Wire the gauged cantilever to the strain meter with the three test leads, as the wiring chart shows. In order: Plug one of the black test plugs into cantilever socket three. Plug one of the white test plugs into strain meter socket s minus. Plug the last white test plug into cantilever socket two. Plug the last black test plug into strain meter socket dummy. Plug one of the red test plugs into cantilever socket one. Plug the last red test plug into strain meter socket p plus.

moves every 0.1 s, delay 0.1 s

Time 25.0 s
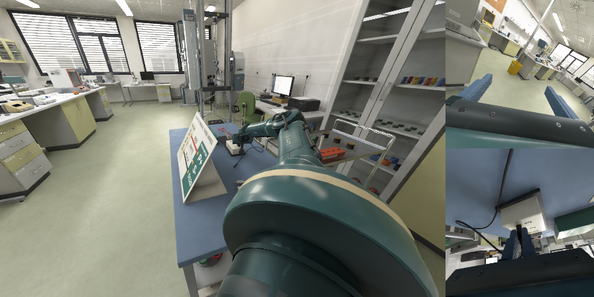C529 R530603455495569573400500493010e553537350 L377562165410507542538468587110e481610142 E441529

R501513499
R501509499497500500500
R501505499496500500500
R500504499
hold
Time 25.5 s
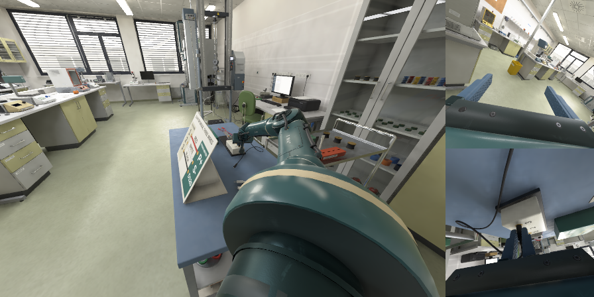C529 R530603454495570571400500493010e553536349 L377562165410508542538469587110e481610141 E441529

hold
R500501499
R500499499
R500498499
hold
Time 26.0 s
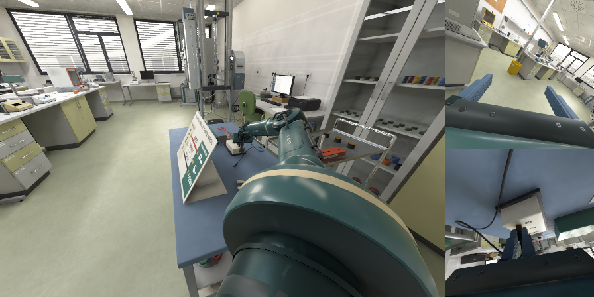C529 R530603454495571570400500493010e553536348 L377562165410508542538469587110e481609140 E441529

hold
R500498499499500500518
hold
R500499499
hold
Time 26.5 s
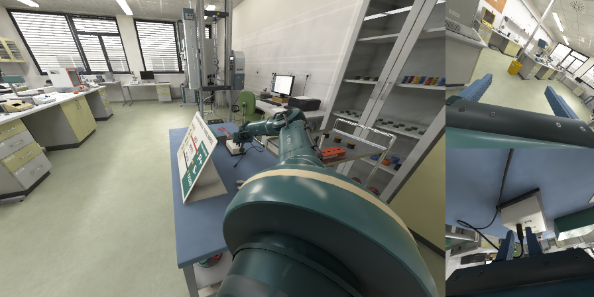C529 R530602454495572570400500493028e553536349 L377562165410507542538469587110e481610141 E441529

R500500499
R500493493e517506494
R500486485e535521486
R498480479500499500500e542545479
R498476477e533553478
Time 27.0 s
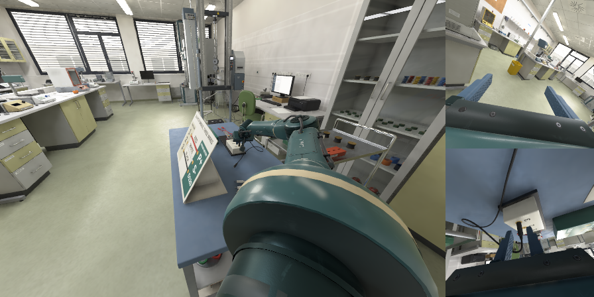C529 R530598449495572569400500493028e561540346 L377561165410508542538469587110e481610141 E441529

R500475470498502502500e523547479
R504475460495506505500e519536480
R505479456492509508500
R505485458489510509504
R503489462487510510500
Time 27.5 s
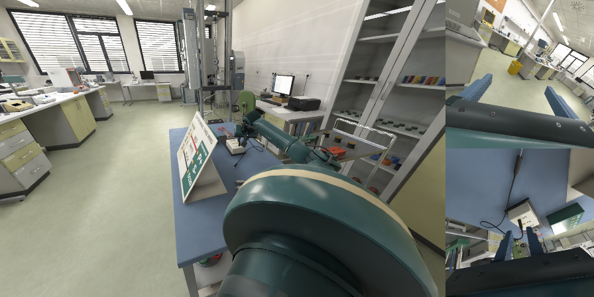C529 R531586430494577564400491502030e574562335 L377561165410508542538469587110e481609140 E441529

R502491463487510510500
R503492464488511510500
R504493464487511510500
R504495466487510510500
R503496468487510510500
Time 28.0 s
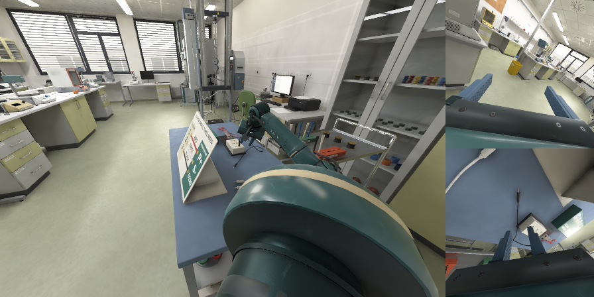C529 R533581411489588547406475525032e576569330 L377561165410508542538469587110e481609140 E441529

R503498470487510511500
R504499471487510511500
R504500472487510510500e505505492
R505501473487510510500e509501490
R505502475488510510500e511500489
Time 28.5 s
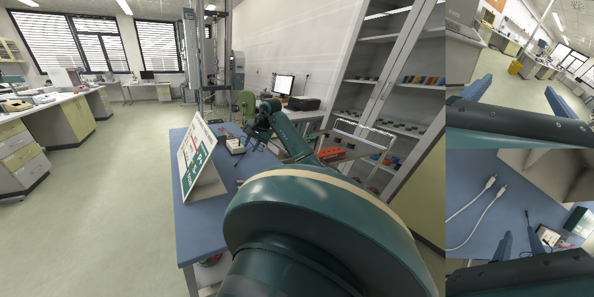C529 R535581396479593530419466548032e577574327 L377561165410508542538469587110e481610140 E441529

R505503477488511511500e510502489
R504503478488510511500e510502488
R504503479487510510500e510501487
R504504480487510510500e510501487
R504506482488510510500e511502485
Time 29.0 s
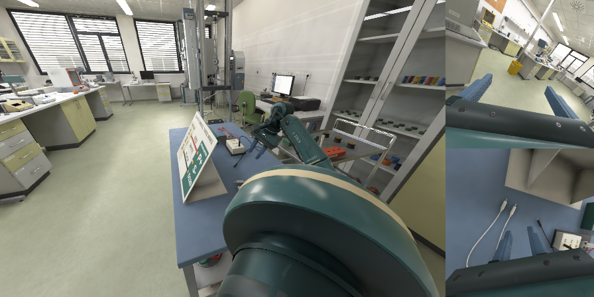C529 R537582384465592515437465570032e582575320 L377561165410507542538469587110e481610141 E441529

R504507484488510511500e511502484
R504507486488511511500e510501484
R503508488488511510500e510500485
R503509491488510510500e507502487
R503511494488510511500e503507489
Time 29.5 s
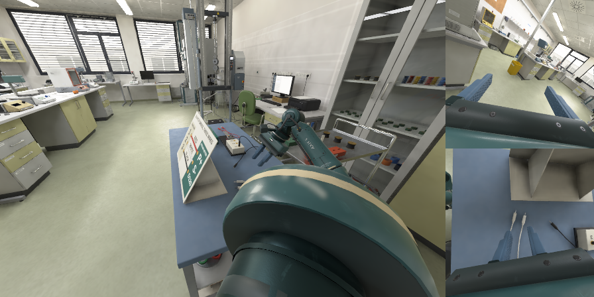C529 R539586376449586504459472587032e588575312 L377561165410508542538469587110e481609141 E441529

R502512497488510511500
R502513500488510510500
R501513503489510510500
R500516506489511510500
R500517510488511510500
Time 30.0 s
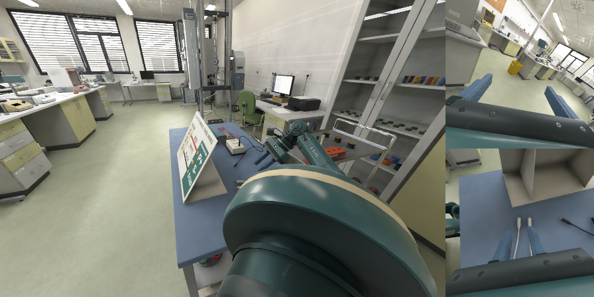C529 R540593376433574497481486597032e588580308 L377561165410508542538469587110e481609140 E441529

R500519514489509509500
R499522517492508508500
R498521517495505505500
R498518513498502502500
R498513509
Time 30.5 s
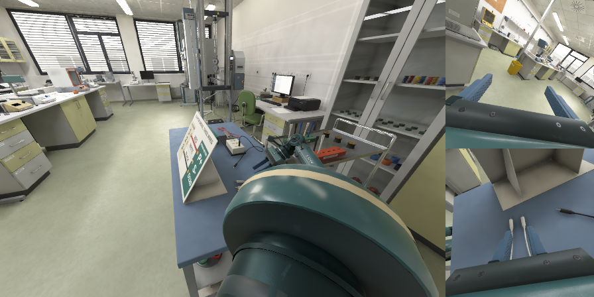C529 R540603384423564496495500600032e584583311 L377561165410507542538469587110e481609140 E441529

R498509504
hold
R500502500
R500501500
hold
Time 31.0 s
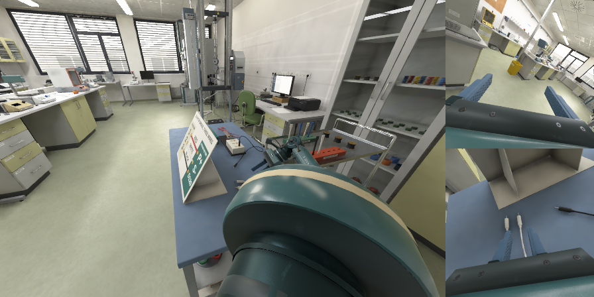C529 R539607385423564497495500600032e583583312 L377561165410508542538469587110e481609140 E441529

hold
R489503499
R479508498500501500500
R475513498
R476516499
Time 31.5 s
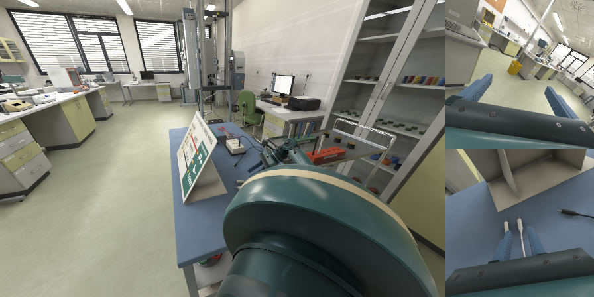C529 R533609385423564497496500600032e582585312 L377561165410508542538469587110e481609140 E441529

R480518499
R486518499
R492515499
R496511500
R498507500
